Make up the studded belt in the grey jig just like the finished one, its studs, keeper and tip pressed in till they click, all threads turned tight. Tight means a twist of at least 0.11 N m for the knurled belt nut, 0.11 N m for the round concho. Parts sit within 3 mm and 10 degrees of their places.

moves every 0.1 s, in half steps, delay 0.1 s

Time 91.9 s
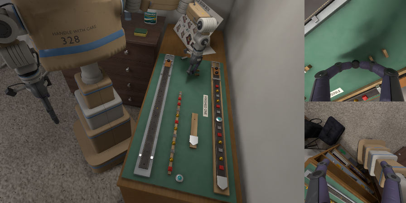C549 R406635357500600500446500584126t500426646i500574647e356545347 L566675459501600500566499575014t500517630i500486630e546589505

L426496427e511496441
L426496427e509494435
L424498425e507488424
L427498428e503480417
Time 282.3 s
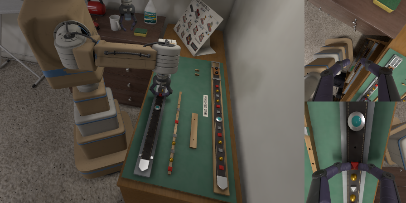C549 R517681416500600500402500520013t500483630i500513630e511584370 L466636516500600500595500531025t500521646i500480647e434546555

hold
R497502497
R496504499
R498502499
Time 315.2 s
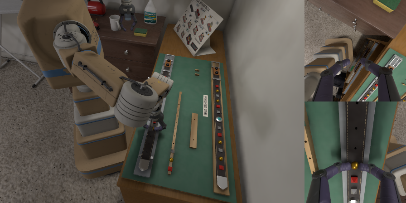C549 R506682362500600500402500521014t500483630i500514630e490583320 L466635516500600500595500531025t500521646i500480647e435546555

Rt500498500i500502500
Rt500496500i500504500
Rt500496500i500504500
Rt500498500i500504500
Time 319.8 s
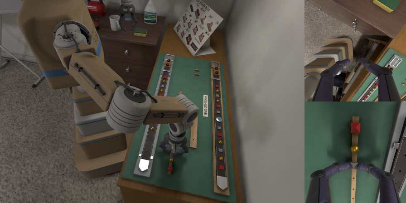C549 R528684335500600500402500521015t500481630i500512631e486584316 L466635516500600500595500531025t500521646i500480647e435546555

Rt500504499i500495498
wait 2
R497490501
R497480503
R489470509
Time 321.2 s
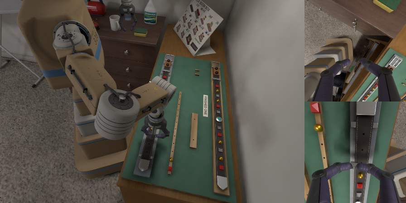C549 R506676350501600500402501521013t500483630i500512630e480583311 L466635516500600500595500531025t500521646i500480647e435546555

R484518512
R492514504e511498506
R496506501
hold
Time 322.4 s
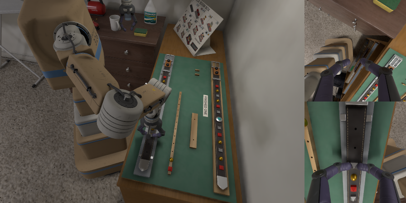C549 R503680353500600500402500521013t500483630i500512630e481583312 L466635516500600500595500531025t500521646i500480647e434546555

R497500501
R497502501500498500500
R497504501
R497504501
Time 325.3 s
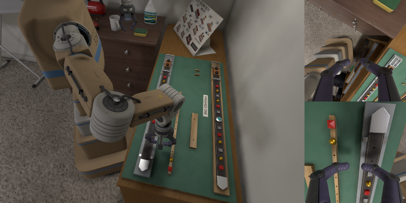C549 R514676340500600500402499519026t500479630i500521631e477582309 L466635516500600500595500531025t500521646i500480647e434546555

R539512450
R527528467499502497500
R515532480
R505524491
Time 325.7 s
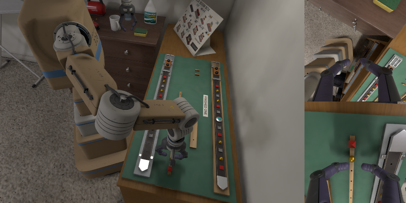C549 R524678327499600501402499520026t500479630i500521631e480583312 L466635516500600500595500531025t500521646i500480647e434546555

R498512499
R496504501
hold
hold
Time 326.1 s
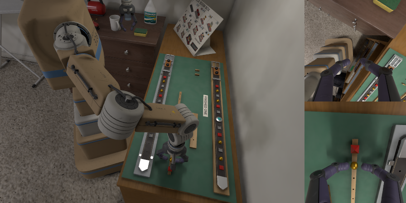C549 R526684325500600500402500521026t500479630i500521631e482584313 L466635516500600500595500531025t500521646i500480647e434546555

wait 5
Rt500505500i500495500
hold
Ri500495500
Rt500498500i500495500
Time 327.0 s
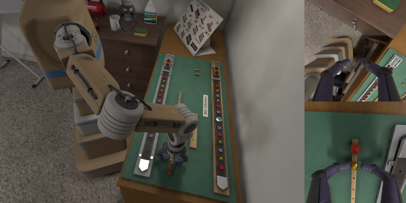C549 R526684325500600500402500521020t500482630i500518631e481584312 L466635516500600500595500531025t500521646i500480647e434546555

Ri500495500
Ri500495500
Ri500495500
Rt500502499i500498499
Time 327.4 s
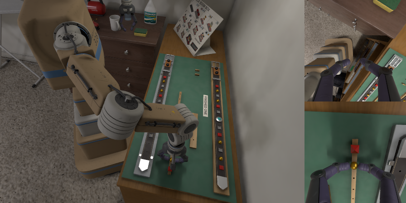C549 R526684325500600500402500521017t500480630i500513631e481584312 L466635516500600500595500531025t500521646i500480647e434546555

Rt500505498i500496497
Ri500496497
Ri500495497
Rt500504499
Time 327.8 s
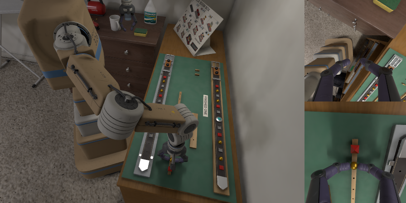C549 R526684325500600500402500521014t500482630i500512630e481584312 L466635516500600500595500531025t500521646i500480647e434546555

hold
hold
R497490501
R497480503
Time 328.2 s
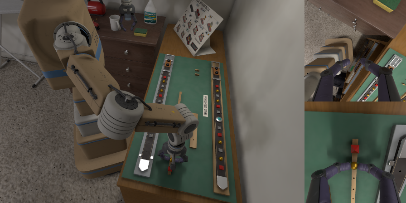C549 R526684325500600500402500521014t500482630i500512630e481584312 L466635516500600500595500531025t500521646i500480647e434546555

R489470509
R476460517
R459464531
R440480544
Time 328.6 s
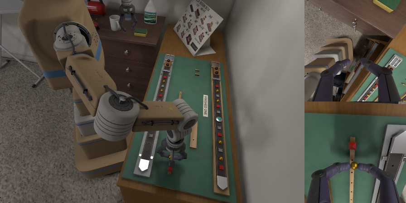C549 R523678327500600500402500521014t500482630i500512630e478583310 L466635516500600500595500531025t500521646i500480647e434546555

R427494552
R421498556
R431502551
R448508538
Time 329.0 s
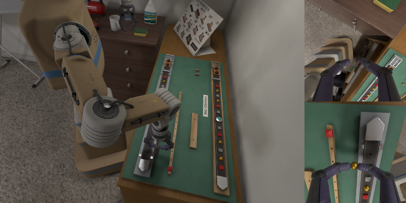C549 R509676337501600500402501521014t500482630i500512630e472584306 L466635516500600500595500531025t500521646i500480647e434546555

R467514523
R484518510
R493514502
R496506501
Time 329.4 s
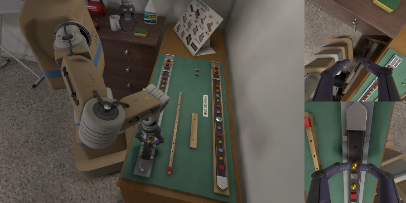C549 R501679343500600500402500521014t500482630i500512630e472585306 L466635516500600500595500531025t500521646i500480647e434546555

hold
hold
hold
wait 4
R499498502t500504498i500496499
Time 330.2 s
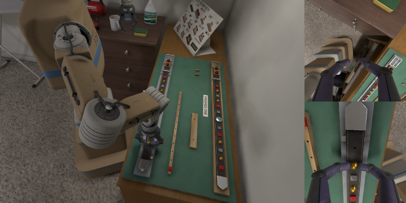C549 R501680343500600500402500521014t500482630i500512630e472585306 L466635516500600500595500531025t500521646i500480647e434546555

R499500502
R497502501
R497502501
R497502501
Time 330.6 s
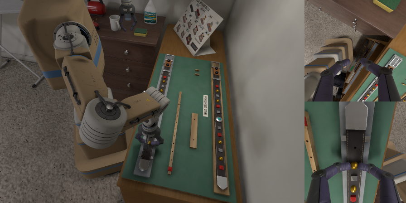C549 R501681343500600500402500521014t500482630i500513631e472585307 L466635516500600500595500531025t500521646i500480647e434546555

R497502501
hold
hold
hold
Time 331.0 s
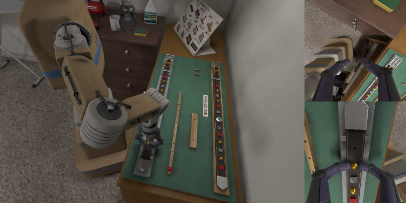C549 R501682343500600500402500521014t500482630i500513631e473585307 L466635516500600500595500531025t500521646i500480647e434546555

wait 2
Rt500502499i500498499
Rt500499500i500499500
Rt500498500i500502500
Rt500496500i500504500
Rt500495500i500508500
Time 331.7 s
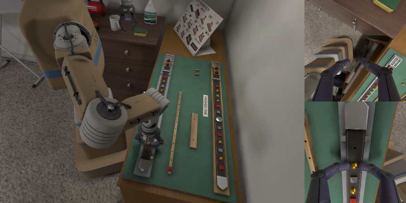C549 R501682343500600500402500521017t500481630i500514631e472585307 L466635516500600500595500531025t500521646i500480647e434546555

Rt500497500i500508500
Rt500501500i500507500
Rt500502500i500505500
R498492499
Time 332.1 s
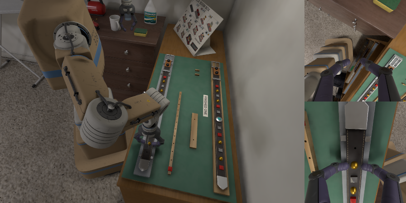C549 R501682343500600500402500521027t500478630i500522631e473585307 L466635516500600500595500531025t500521646i500480647e434546555

R498484499
R504474495i500498500
R511468485i500497500
R523472468
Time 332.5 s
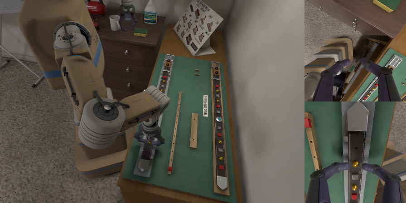C549 R502678342500600500402500521027t500479630i500523631e471585306 L466635516500600500595500531025t500521646i500480647e434546555

R537484449
R550494436
R556498430
R556498432e524494510
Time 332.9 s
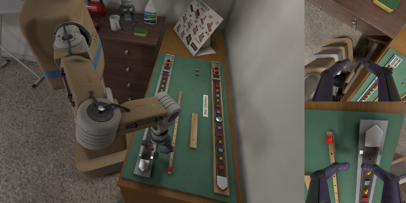C549 R512676330500600501402499521025t500479630i500521631e470584305 L466635516500600500595500531025t500521646i500480647e434546555

R551498434e529492514
R539510450e529494514
R526528464
R515532480
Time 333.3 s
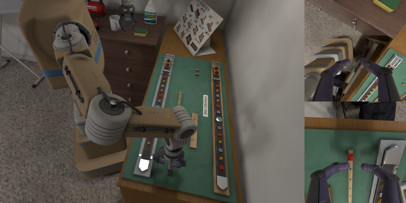C549 R522678317500600501402499521025t500479630i500521631e475583308 L466636516500600500595500531025t500521646i500480647e435546555

R505526491
R498512499
R497502501
R497498501498500499500
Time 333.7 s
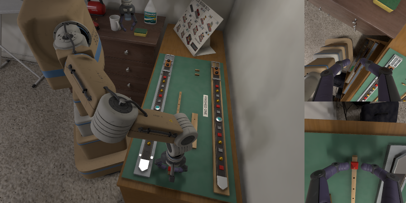C549 R524683315500600500402500521025t500479630i500521631e478584310 L466635516500600500595500531025t500521646i500480647e434546555

hold
hold
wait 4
Rt500504500i500495500
hold
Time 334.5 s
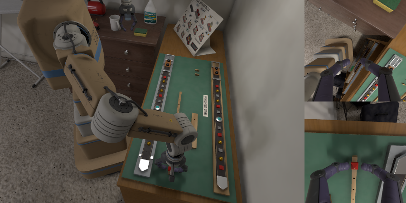C549 R524684315500600500402500521025t500479630i500521631e478584310 L466635516500600500595500531025t500521646i500480647e434546555

Ri500495500
Rt500503500i500495500
Rt500498500i500495500
Ri500495500
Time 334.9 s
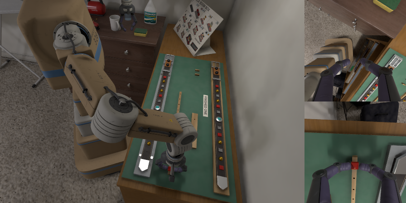C549 R524684315500600500402500521017t500483630i500516631e478584310 L466635516500600500595500531025t500521646i500480647e434546555

Rt500501499i500498499
Rt500504498i500496497
hold
Rt500504499i500495498
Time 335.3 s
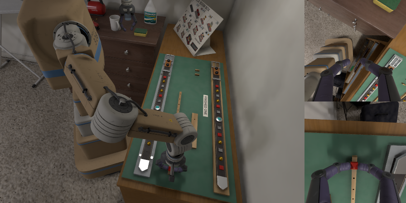C549 R524684315500600500402500521014t500482630i500513630e478584310 L466635516500600500595500531025t500521646i500480647e434546555

Rt500504499
hold
R497490503
R495480503
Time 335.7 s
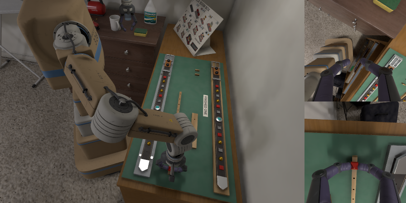C549 R524684315500600500402500521013t500483630i500513630e478584310 L466635516500600500595500531025t500521646i500480647e434546555

R489468507
R476460515
R457466530
R437480545
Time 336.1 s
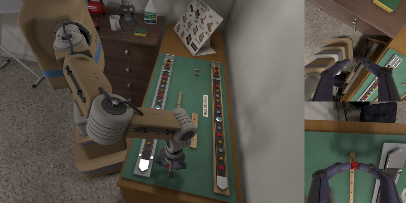C549 R521678317500600500402500520013t500483630i500513631e474583308 L466635516500600500595500531025t500521646i500480647e434546555

R428492554
R423498555
R429502551
R448508538502500501500
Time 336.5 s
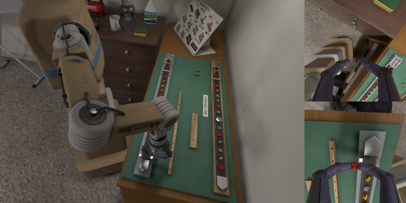C549 R507676328501600499402501520013t500483630i500513631e465584303 L466635516500600500595500531025t500521646i500480647e434546555

R467516523
R484520512
R492514504
R497504501
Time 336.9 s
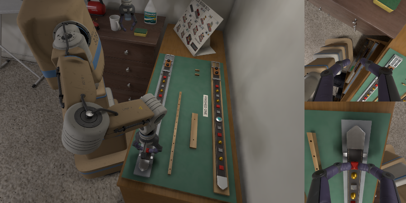C549 R499679333500600499402500520013t500483630i500513631e463585303 L466635516500600500595500531025t500521646i500480647e435546555

hold
hold
hold
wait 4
R497498501500498500500
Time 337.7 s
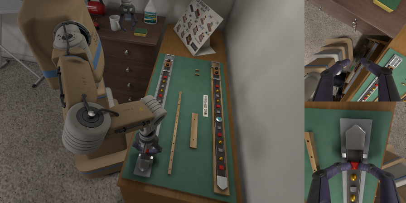C549 R499680333500600500402500520013t500483630i500513631e464585303 L466635516500600500595500531025t500521646i500480647e435546555

R498500499500496500500
R498502499
R497502501
R497502501
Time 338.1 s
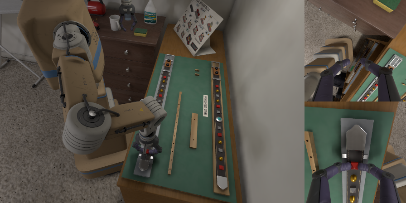C549 R499681333500600500402500519013t500483630i500513631e464585303 L466635516500600500595500531025t500521646i500480647e435546555

R497502501
hold
hold
hold
hold
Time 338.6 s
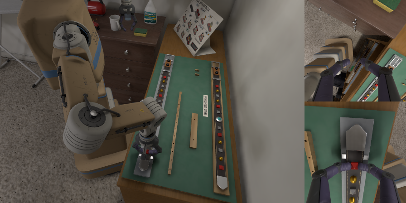C549 R499682333500600500402500519013t500483630i500513631e464585303 L466635516500600500595500531025t500521646i500480647e435546555

hold
Rt500502499i500498499
Rt500499500i500499500
Rt500498500i500502500
Rt500496500i500504500
Rt500495500i500508500
hold
Ri500504500
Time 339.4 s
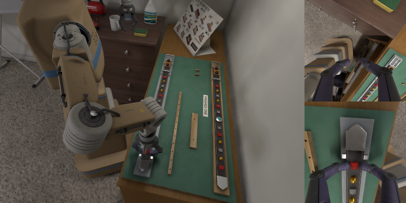C549 R499682333500600500402500519023t500478630i500518631e464585303 L466635516500600500595500531025t500521646i500480647e435546555

Ri500502500
R497492501
R497482501
R497474501t500502500i500499500
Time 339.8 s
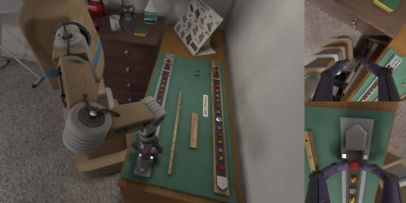C549 R499682333500600500402500519027t500477630i500520631e464585303 L466635516500600500595500531025t500521646i500480647e435546555

R497472501t500503500i500499500
R498478499
R498488499t500501500
hold
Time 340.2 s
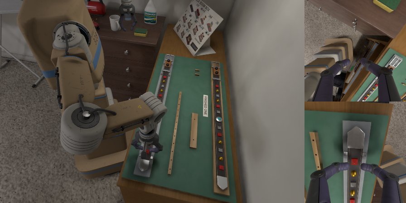C549 R499677333500600500402500519024t500479630i500520630e462585302 L466635516500600500595500531025t500521646i500480647e435546555

hold
R497494503t500504500i500495500
R497492503500502500500
Rt500504500i500495500
R497500501500502500500t500503500i500495500
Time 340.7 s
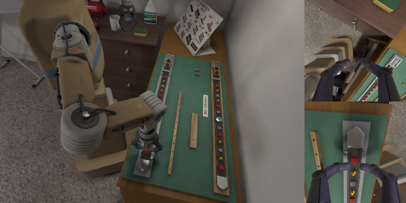C549 R499676333500600500402500519018t500482630i500517631e462584302 L466635516500600500595500531025t500521646i500480647e435546555

R497504501t500503500i500495500
R497506501t500503500i500495500
R497504501t500504500i500495500
Rt500504500i500495500
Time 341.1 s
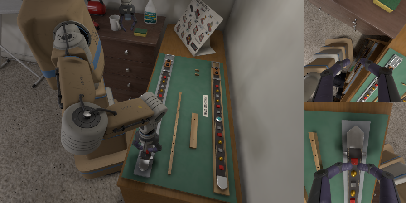C549 R499677333500600500402500520009t500486630i500511631e463585302 L466635516500600500595500531025t500521646i500480647e435546555

Rt500504500i500495500
Rt500504500i500496500
Rt500504500
Rt500505500
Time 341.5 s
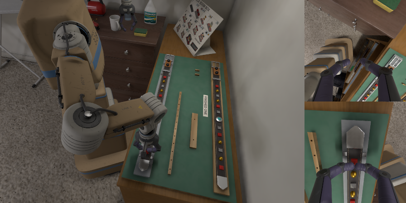C549 R499678333500600500402500520000t500491631i500506631e463585303 L466635516500600500595500531025t500521646i500480647e435546555

Rt500502498i500496498
Ri500495498
R498498499t500501498i500495497
R497508501
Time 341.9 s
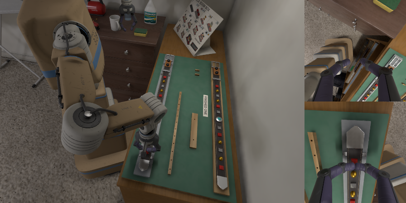C549 R499678333500600500402500520000t500492630i500505631e463585303 L466635516500600500595500531025t500521646i500480647e435546555

R497518501i500496498
R497520501t500502499
R496524499t500503500i500493498
R498522499
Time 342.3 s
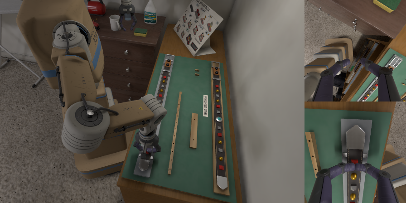C549 R499680333500600500402500520000t500492627i500505628e464585303 L466635516500600500595500531025t500521646i500480647e435546555

R498516499i500493500
R498498499
R497480503
R500480519
